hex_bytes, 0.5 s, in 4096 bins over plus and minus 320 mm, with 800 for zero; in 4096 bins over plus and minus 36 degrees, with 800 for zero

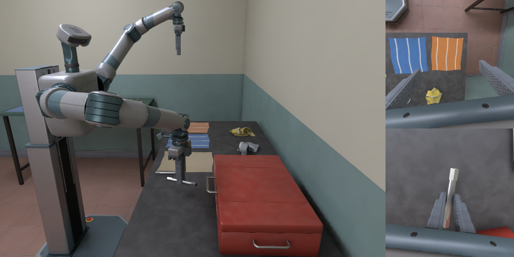R -55 563 1000, 0 100 -1, 39 1 92, 17. L -97 57 1825, -2 98 21, -10 -21 97, 128. Base. Camera 625, 0 31 95, 100 1 0

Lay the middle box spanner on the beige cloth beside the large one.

9309D3808800802C1CFFF800804802800800800000800800800
